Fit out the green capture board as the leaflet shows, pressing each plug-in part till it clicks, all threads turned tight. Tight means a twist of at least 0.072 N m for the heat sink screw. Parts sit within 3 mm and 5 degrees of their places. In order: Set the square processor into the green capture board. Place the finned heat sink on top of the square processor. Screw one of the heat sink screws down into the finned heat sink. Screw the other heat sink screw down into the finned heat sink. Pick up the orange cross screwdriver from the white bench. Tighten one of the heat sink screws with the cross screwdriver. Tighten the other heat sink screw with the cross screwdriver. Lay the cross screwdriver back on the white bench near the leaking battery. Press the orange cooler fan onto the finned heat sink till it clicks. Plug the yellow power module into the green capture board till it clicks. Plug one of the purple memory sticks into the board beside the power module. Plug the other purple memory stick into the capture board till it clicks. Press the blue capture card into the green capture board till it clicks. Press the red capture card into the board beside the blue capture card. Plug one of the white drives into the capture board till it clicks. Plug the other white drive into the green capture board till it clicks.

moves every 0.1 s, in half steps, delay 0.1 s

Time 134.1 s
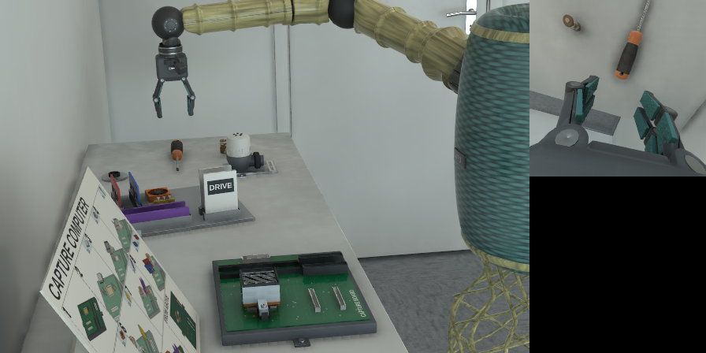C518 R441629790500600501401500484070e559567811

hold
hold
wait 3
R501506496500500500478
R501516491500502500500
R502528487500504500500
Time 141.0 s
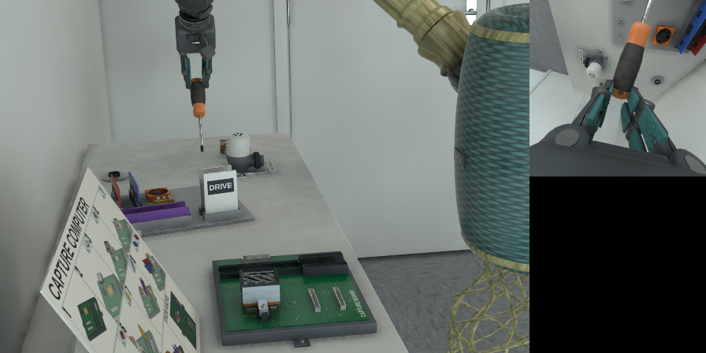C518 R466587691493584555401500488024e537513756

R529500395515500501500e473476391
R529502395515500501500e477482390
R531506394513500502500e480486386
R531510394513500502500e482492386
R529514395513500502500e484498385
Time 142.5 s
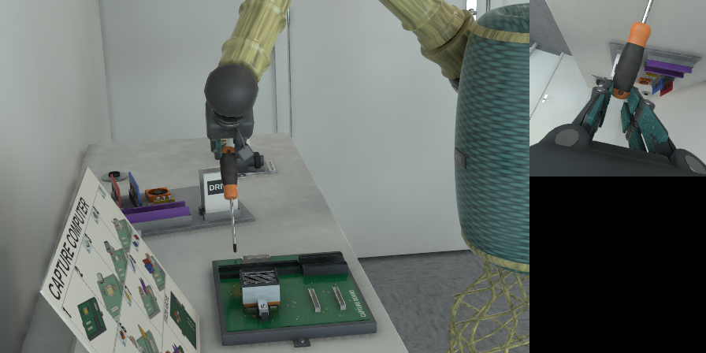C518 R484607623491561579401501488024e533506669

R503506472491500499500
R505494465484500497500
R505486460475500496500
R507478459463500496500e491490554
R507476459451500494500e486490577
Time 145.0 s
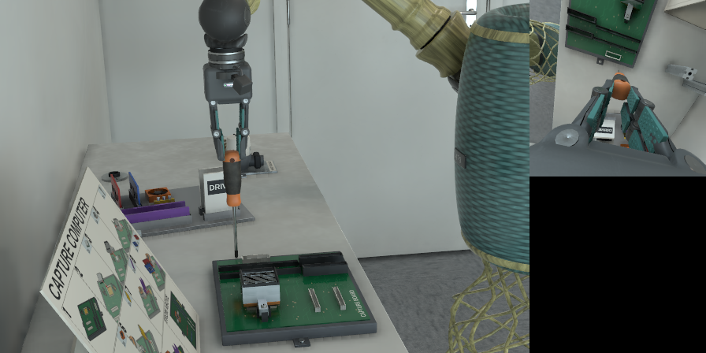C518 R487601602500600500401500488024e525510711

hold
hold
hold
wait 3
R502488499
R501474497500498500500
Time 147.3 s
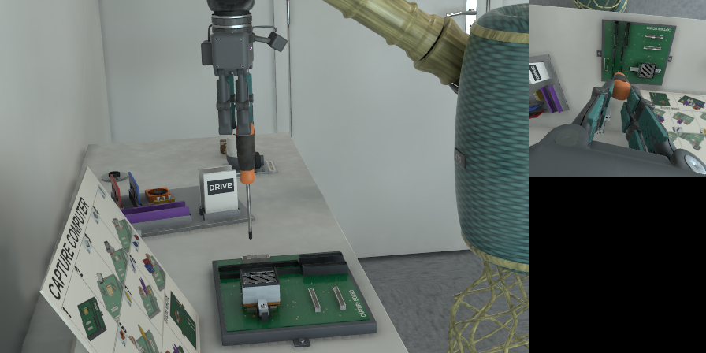C518 R491583576500600499490499401024e514524692

R510514448499440503500e488530453
R509520452501446502500e488532453
R507526459500454500500
R504528475498470501500
R501522491498484501500
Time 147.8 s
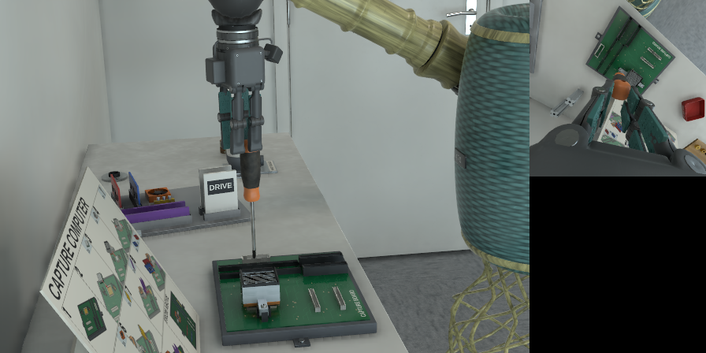C518 R493587561500600499547499412024e511532680

R502510499
R503502501500498500500
hold
hold
hold
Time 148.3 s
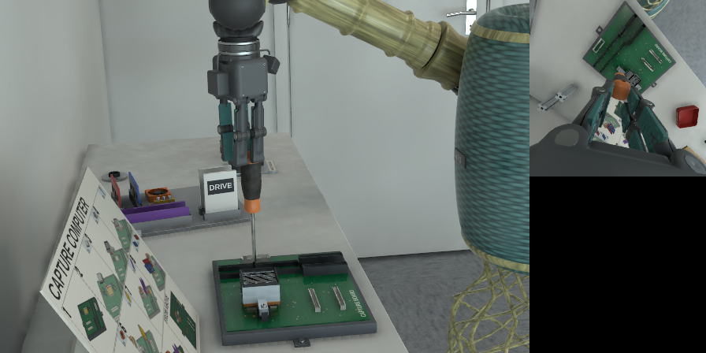C518 R494591560500600498553499415024e510534680

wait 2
R503506501
R505512502
R504512501
R502510499
R500508500
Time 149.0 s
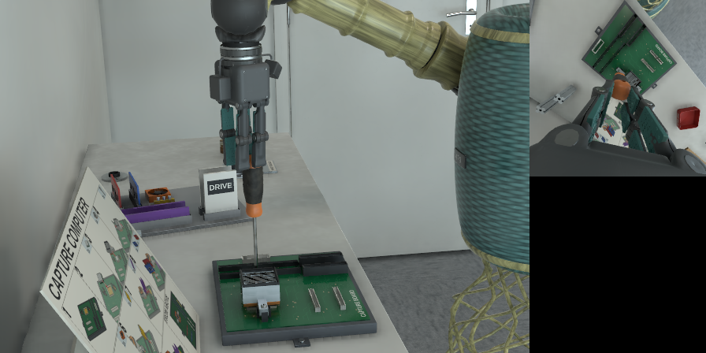C518 R494593560500600498553499415024e510535680

R500508500
R500510500
R497514497501506497500
R494514502501540497500e502498499
R497514510500576500500e510480505
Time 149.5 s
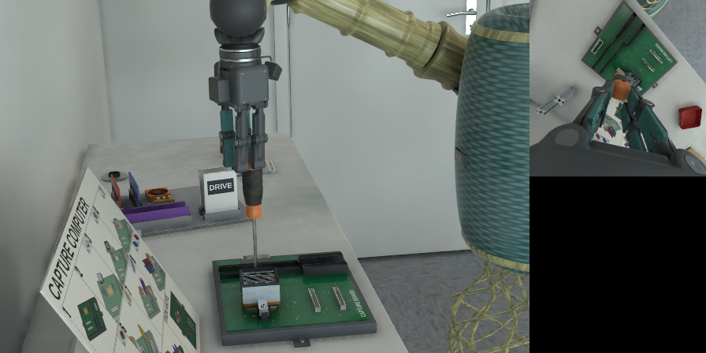C518 R494593560500600498552499414024e510535680

R499512511501594502500e517468507
R498512511502598499500e520464502
R500512513502600499500e525458500
R506512513503600501500e528456497
R506512511504600501500e531456491
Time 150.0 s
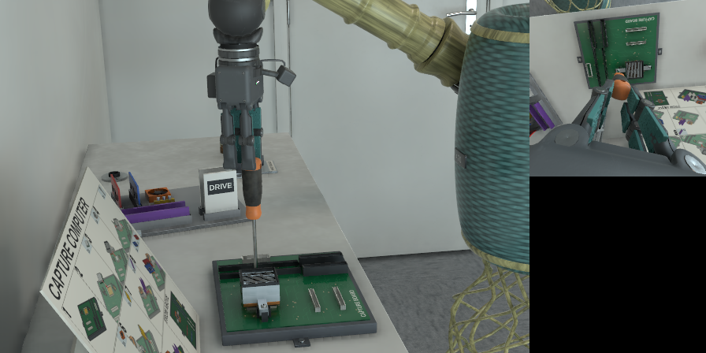C518 R494594563500600498464498407024e514526682

R506512511504600499500e533456486
R507510508504600499500e535456486
R511510507504594501500e536458481
R507510502504562501500
hold
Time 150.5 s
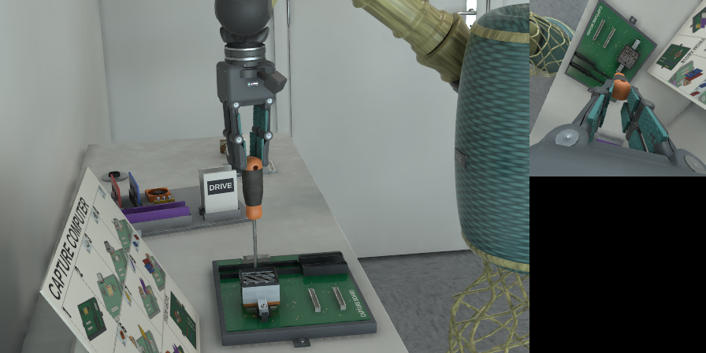C518 R496594565500600499408499460024e523515680

R500510500
hold
R499510503502508499500
R502510499504530499500
R504508501504548499500
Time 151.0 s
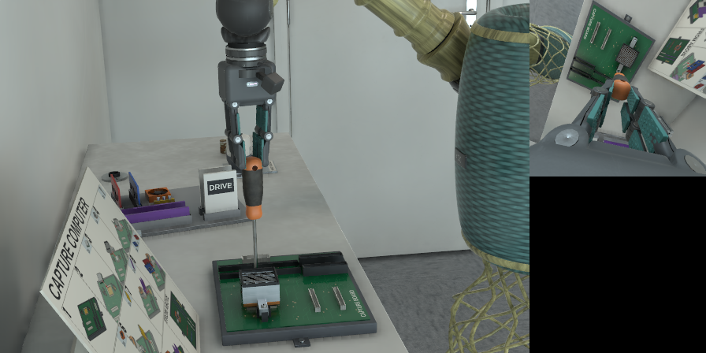C518 R496594565500600499404500472024e524513680

R506508498504536501500
hold
R499508503502506499500
hold
R501508502
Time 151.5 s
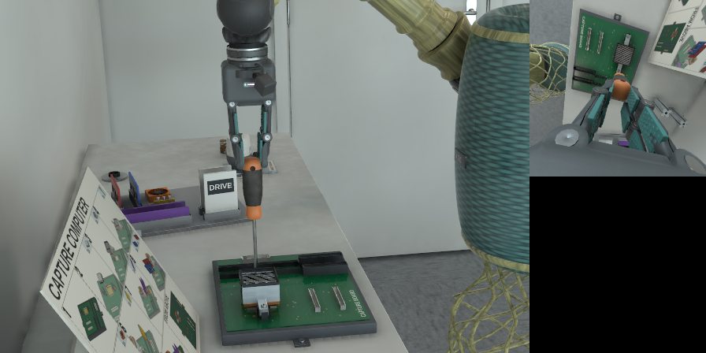C518 R497594565500600500400500490024e527510678

R503508497504510501500
R502508499504530499500e511492488
R505508502502548499500e517486488
R505506502502538499500
hold
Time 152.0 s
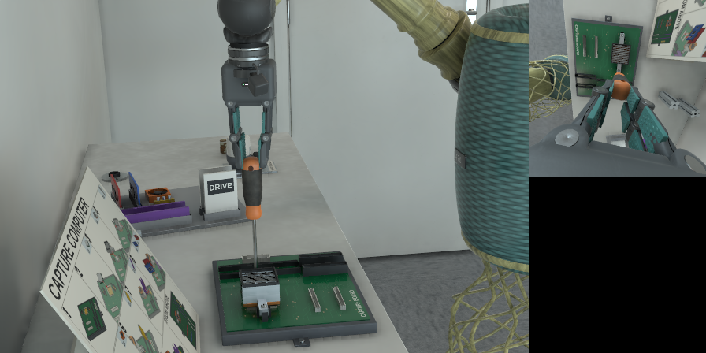C518 R498594565500600499401500511024e529508677

hold
R500506500
R501506502502508499500
R503506501502530499500
R503506497504548499500
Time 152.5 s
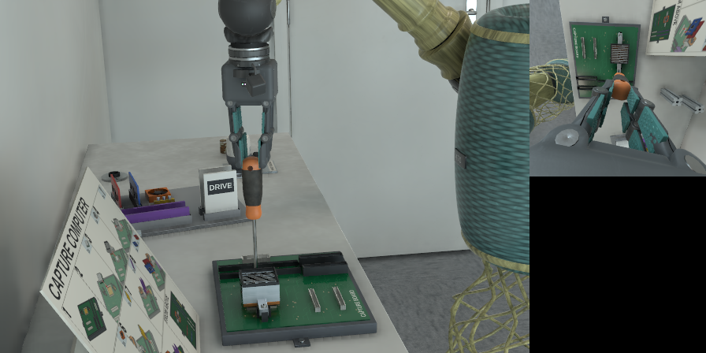C518 R498594565500600500401501514024e530507677

R507506495504538501500
hold
hold
hold
R503506501502530499500
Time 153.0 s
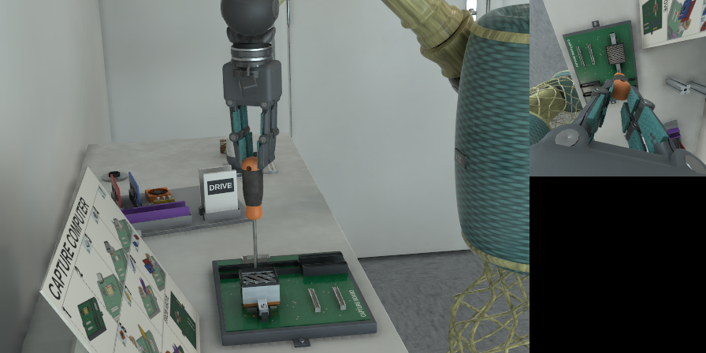C518 R499594565500600500406500535024e534504674

R506506498502552499500e521484482
R504506501502540499500
hold
hold
hold
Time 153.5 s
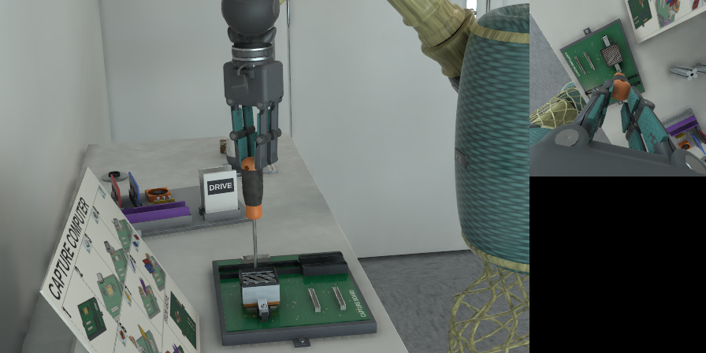C518 R499594565501600499417501555024e537502673

R499504498504504499500
R499500498504502499500
R501498502502500499500
R499494503502496499500
R499490503502492499500
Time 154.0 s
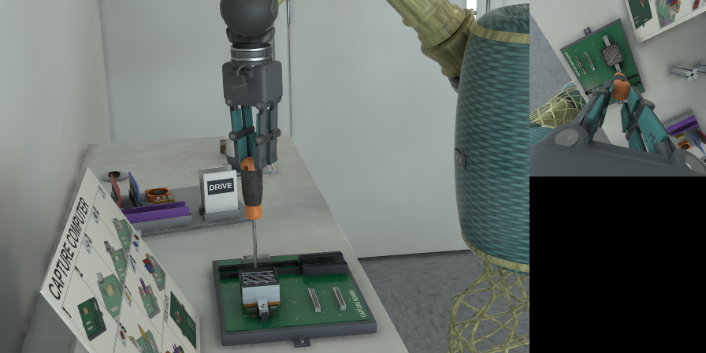C518 R499594565501600500416501555024e537502673

R501492497503492501500
hold
R500496500500498500500
hold
hold
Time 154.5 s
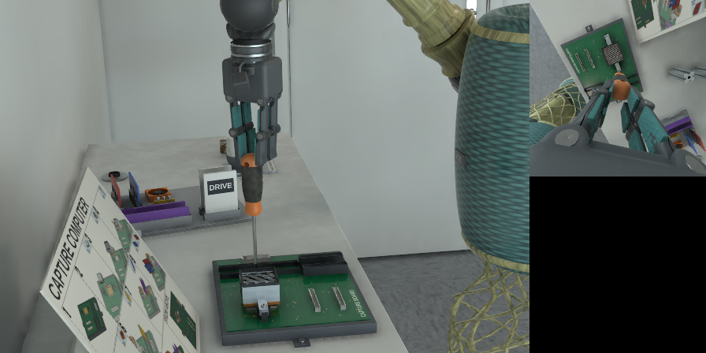C518 R499592565501600501414500551024e536502673

R501490497500498500500
R501480497500492500500
R502474493500476500500
R502472487500460500500
R502476480500446500500e477522502
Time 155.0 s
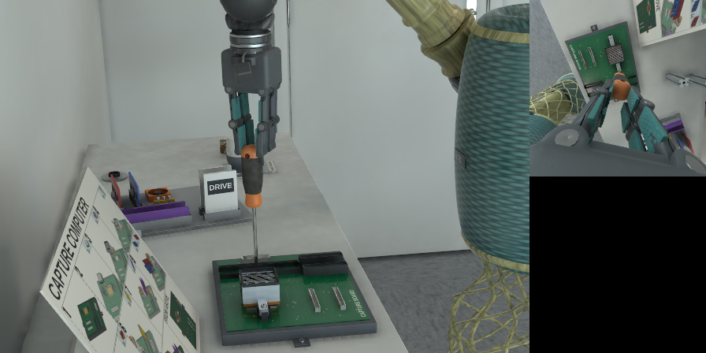C518 R499588564501600501408501539024e536502673

R502480474500438500500
R501486472500436500500
R498488471499438498500
R497492472499438498500e475534488
R500494475498436501500e475534488
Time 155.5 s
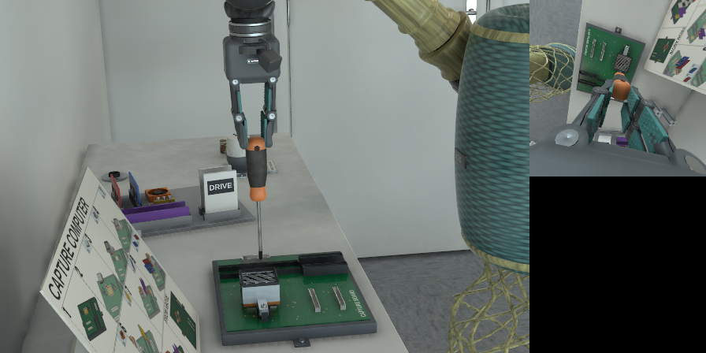C518 R499583557501600501402501482024e530509671

R502496474498436501500e478532486
R503496472500436500500e481530481
R501498472500436500500e482530479
R500500470500436500500e485530482
R501500472500436500500e485532482
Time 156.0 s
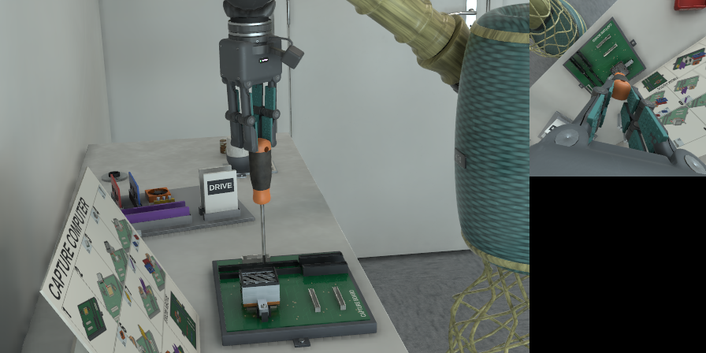C518 R498582549500600501430501429024e524518666

R500498477498436501500
R502502476498436501500
R501502472500436500500
R500506470500436500500e486536473
R500506470500438500500
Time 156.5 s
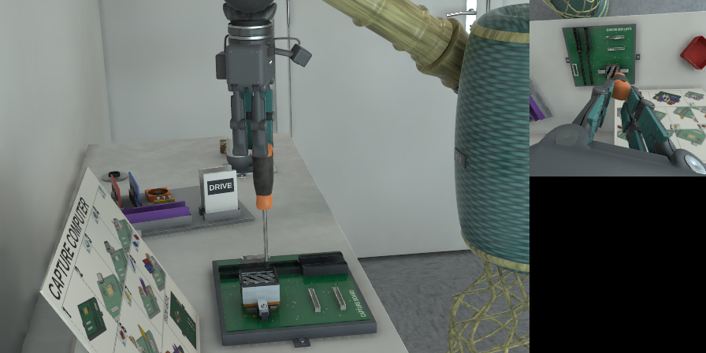C518 R498582542499600500484500401024e521525660

R497510472499438498500
R502510474498436501500
R502514474498440501500e490534478
R499516473500446500500
R501520478500454500500
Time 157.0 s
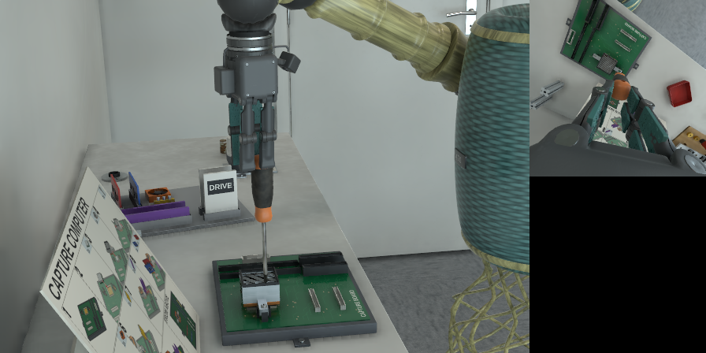C518 R498585534500600499541499409024e518534654

R501520491498464501500
R504516499498478501500
R499514498500490500500
R499508498500496500500
R502502499
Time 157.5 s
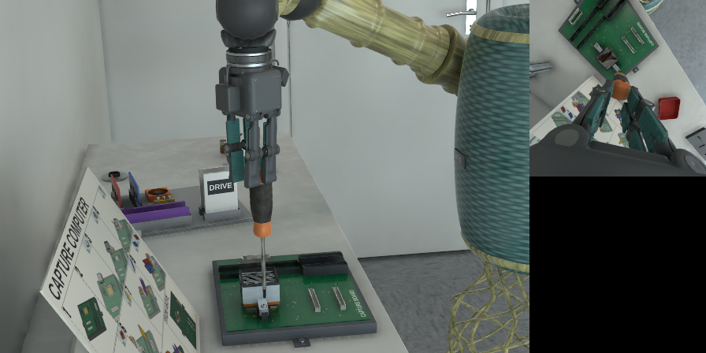C518 R498590532500600498562499421024e517539651

hold
hold
hold
hold
hold
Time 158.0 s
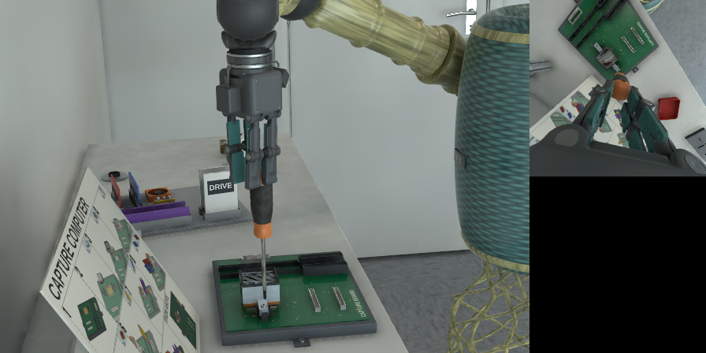C518 R498590532500600498562499421024e517539652

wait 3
R497506499
R496512499
R496514499
R498510501e495508498
R502508499e494510502
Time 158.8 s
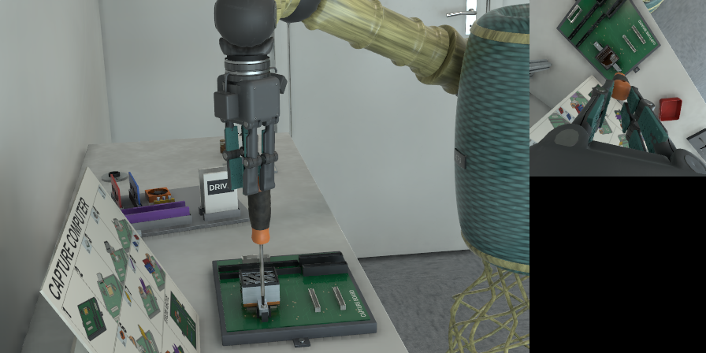C518 R497593532500600498562499421024e517540651

R502508499
R500510500
R500514500500506500500
R497514503500540500500
R496514508500578500500e506482504
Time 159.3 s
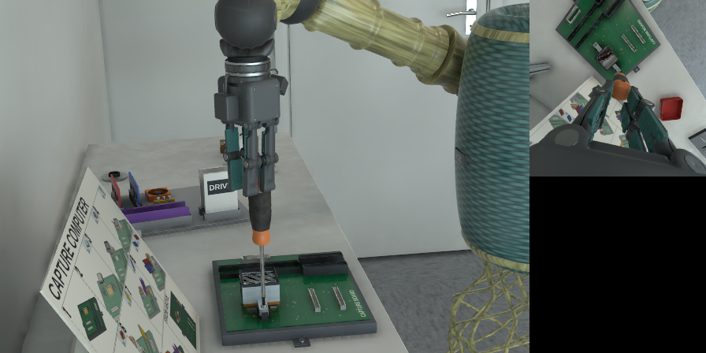C518 R497593532500600498560499420024e516541651

R499514509501594502500e510476505
R498514507503596501500e514474504
R497514510502598499500e516472503
R499512511502598499500e518468504
R504512511503598501500e520468502
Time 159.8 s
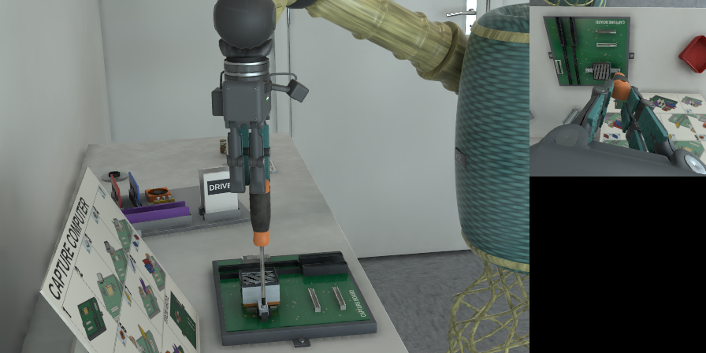C518 R497594535500600499474499403024e519534653

R506510511503600501500e523464498
R507510508504602501500e528462495
R506510506504594499500e528466490
R508510506503560501500e519478493
R503510503503524501500e507494495
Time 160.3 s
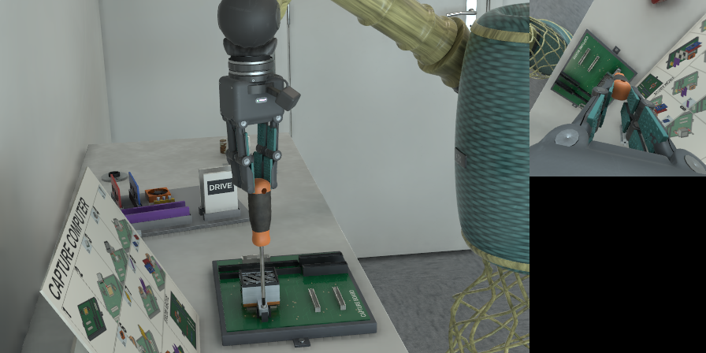C518 R498594537500600499413500451024e525524654

Re504500492
hold
R501510497504508501500
R504510499504530501500
R504508505502548499500
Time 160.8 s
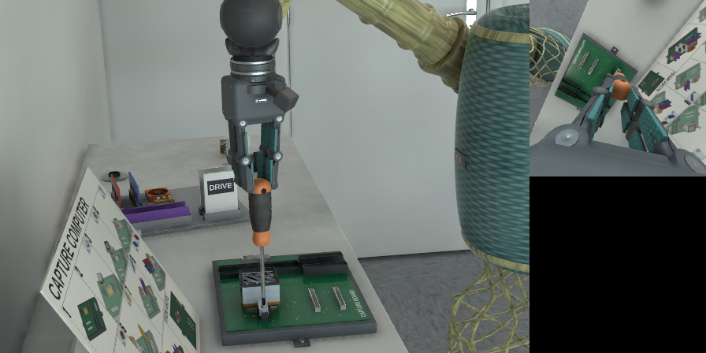C518 R499594537500600500407500463024e526523653

R503508503502536499500
hold
hold
R500508500
R503508501503510501500
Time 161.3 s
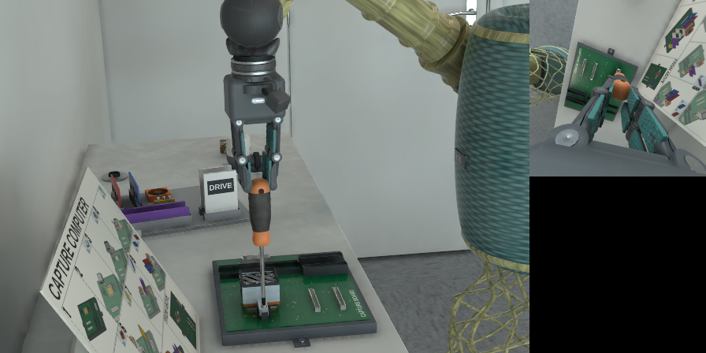C518 R499594537500600500402500480024e528521653

R503508501502530499500e506494494
R505508502502548499500e512488492
R506508500503536501500
R504508501503516501500
hold
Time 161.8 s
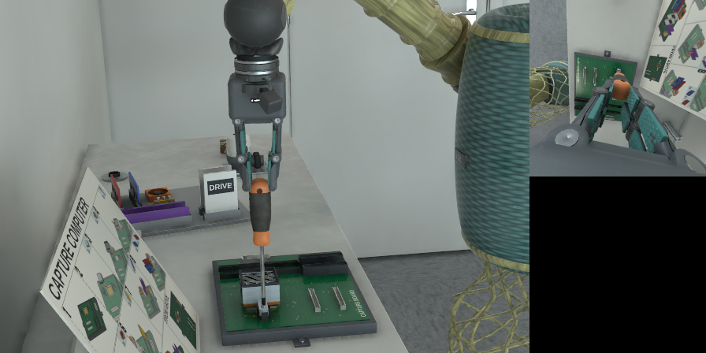C518 R501594538499600500400499502024e530518653

hold
R501508497504530499500
R505508496504552499500
R504508501502538499500
R501508502502516499500
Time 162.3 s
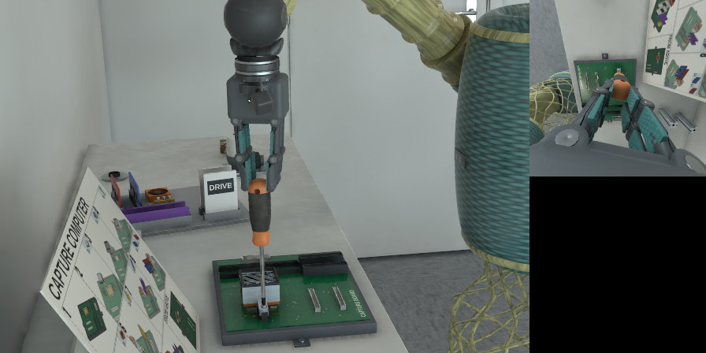C518 R501594537500600500403500523024e533516651

R498508501
hold
R504508499503510501500
R502508499502530499500e508496493
R506508498502548499500e515492488
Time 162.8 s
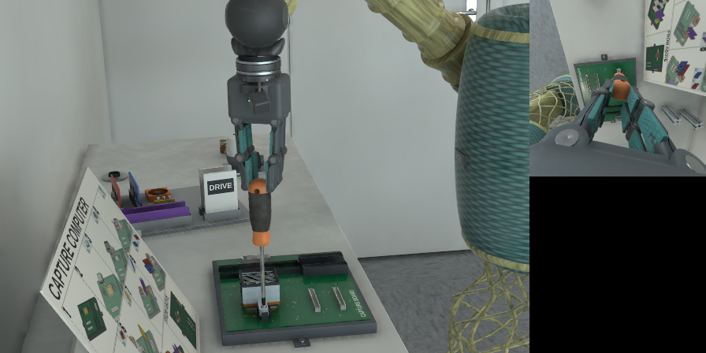C518 R501594537500600500404500529024e534515651

R504508499502538499500
hold
hold
hold
R504508499502530499500
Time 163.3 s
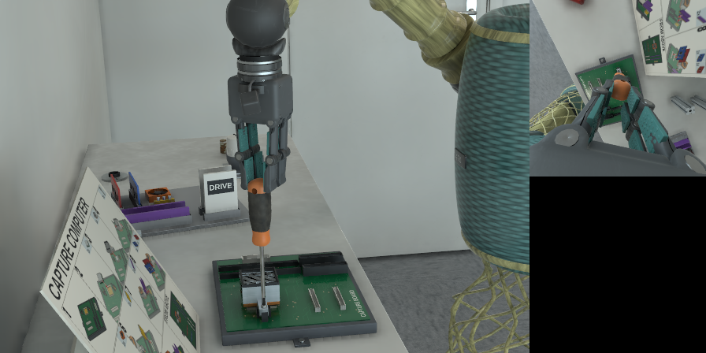C518 R502594537501600500411501546024e535514650

R505508496502552499500
R506508498502538499500
R502508499502518499500
hold
hold
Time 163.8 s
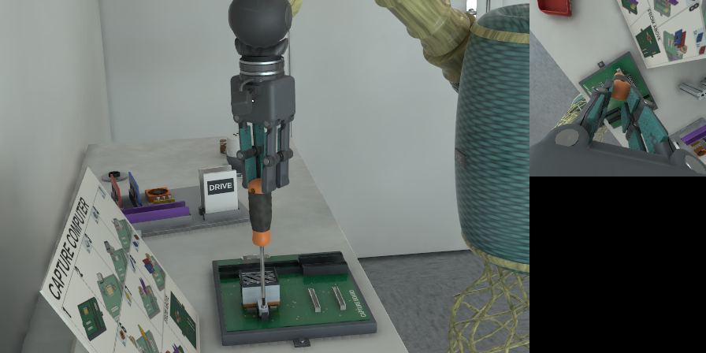C518 R503594537501600500424501565024e539511648

R503508497502530499500
R505508496502550499500e510498486
R505508496502538499500e499504492
R499508498501518497500
R498508501501508497500
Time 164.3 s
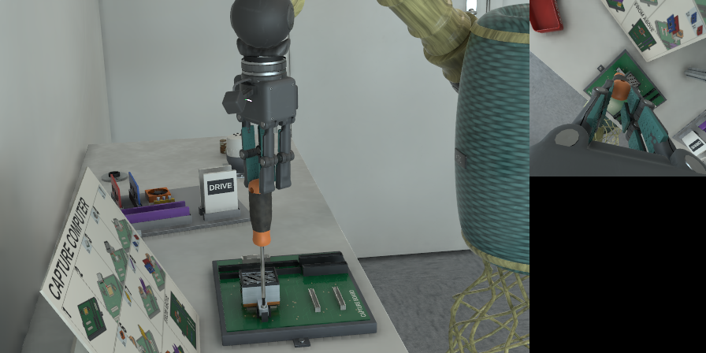C518 R503594536501600500440500580024e540511647

R500508500
R501508497502510499500
R503508497502530499500e498506494
R504508494502548499500e493510498
R502508499499538498500
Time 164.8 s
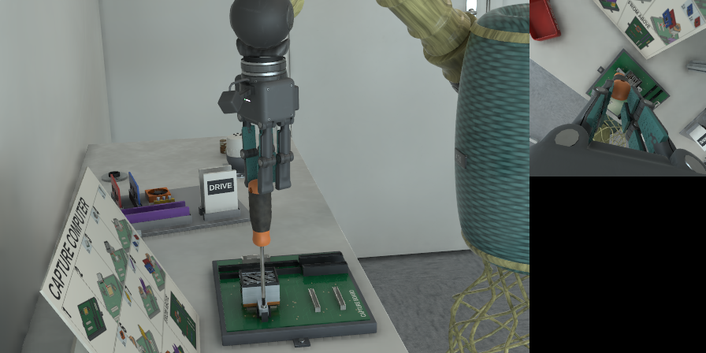C518 R503594536501600500447500585024e540511647

hold
R497508499501508497500
hold
R501508497502506499500
R503508501500510500500
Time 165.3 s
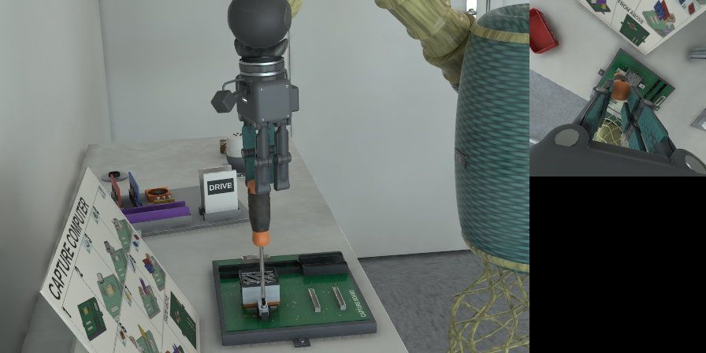C518 R503594535502600500460500592024e539512647

R504508499500530500500e497504499
R500508494501550497500e494510496
R500508494501540497500e495508493
hold
hold
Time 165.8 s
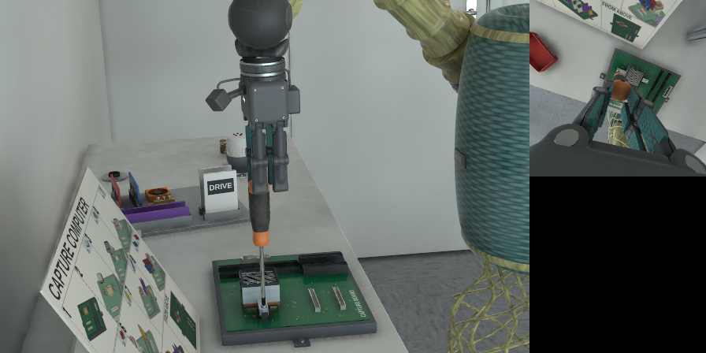C518 R503594535502600500482500598024e539513646

hold
R499508498499530498500e497504499
R501508496499552498500e495508498
R502508495500540500500e497506497
R503508497e499502496
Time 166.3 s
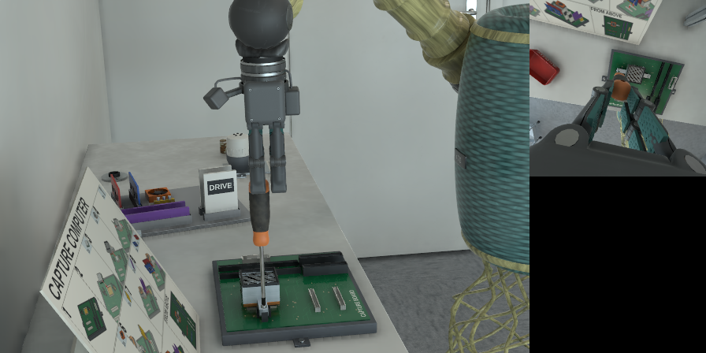C518 R503594534502600500499500600024e538513647

hold
R500508500499508498500
hold
hold
R499508496499530498500
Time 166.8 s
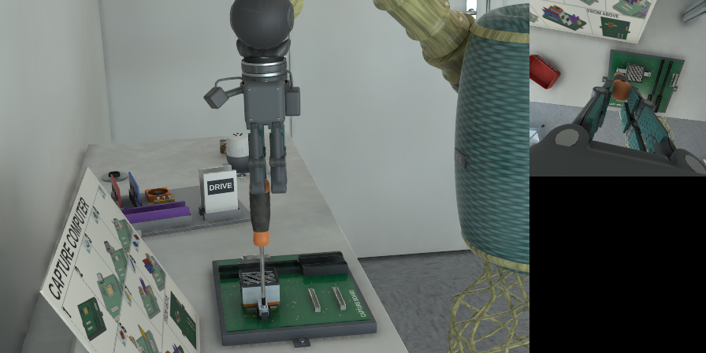C518 R504594534501600500504500600024e538513646

R498508494499552498500e498506494
R502508495500542500500e489510499
R501508497500522500500
hold
hold
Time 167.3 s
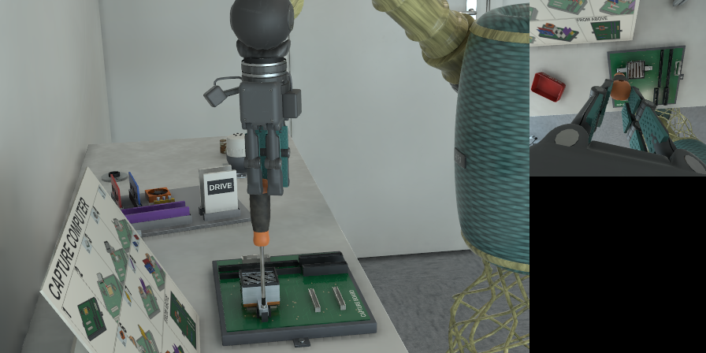C518 R504594533501600499525501597027e537514646

R498504501501484497500
R498502505501462497500
R498498505499466498500
R503496503500484500500
R503492501500492500500
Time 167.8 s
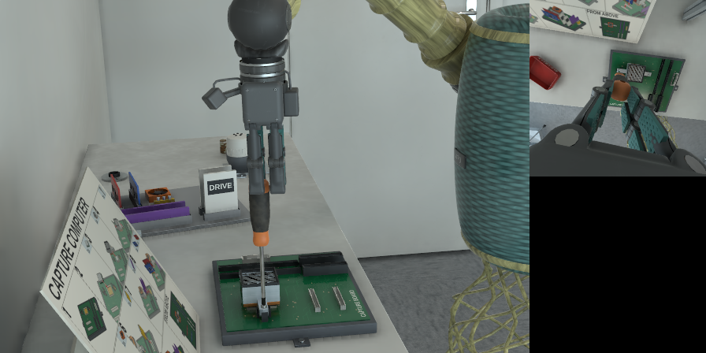C518 R503594534502600500505500600024e535515647

R503490501500492500500
Re493504505
R501498502
hold
hold
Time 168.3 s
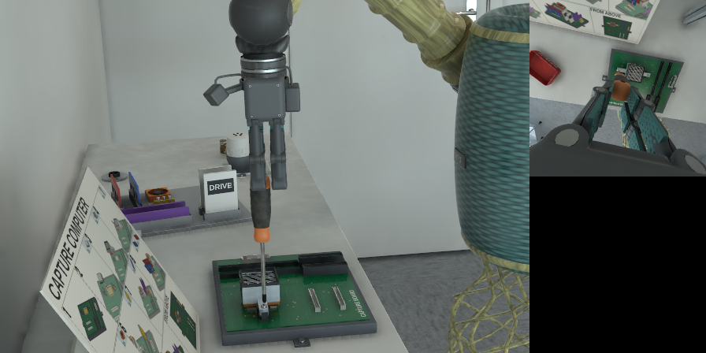C518 R504592534502600500500500600024e534516648

R500488500500498500500
R498478501500492500500
R498472505500474500500
R496472514500456500500
R495474521500446500500e479508524
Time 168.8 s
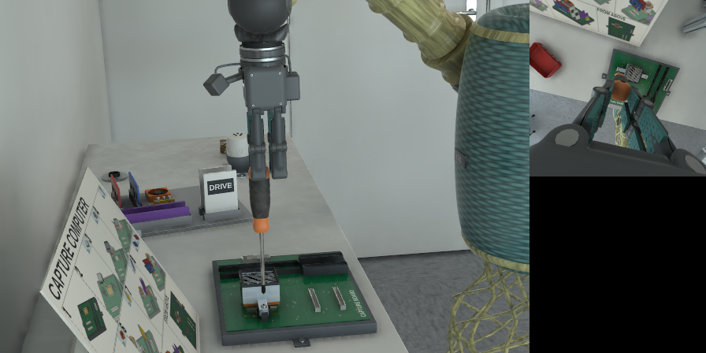C518 R504589535502600500491500600024e534515649

R494478525500438500500e472514529
R491482529500434500500e472512529
R490488525502436499500e474514528
R490492525502436499500e474516528
R493494528500434500500e474516530
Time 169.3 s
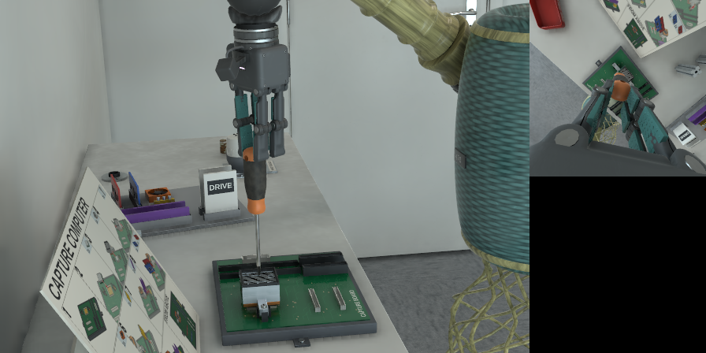C518 R501583542502600501433500575024e528518657

R493494528500434500500e475516532
R493494528500436500500e476516527
R491498522502436499500e478518527
R491502522502434499500e478520529
R493500528500434500500e474520530
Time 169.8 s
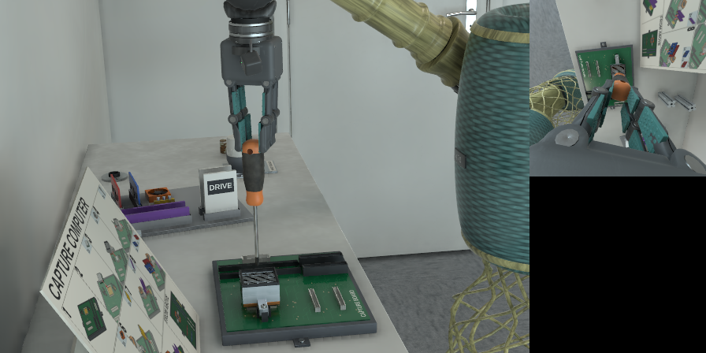C518 R499582548501600501404500528024e521523665

R491500530500436500500e475522532
R491502529500436500500e476522529
R492506526500434500500e478522529
R493508528500434500500e478524529
R491510530500436500500e476528529
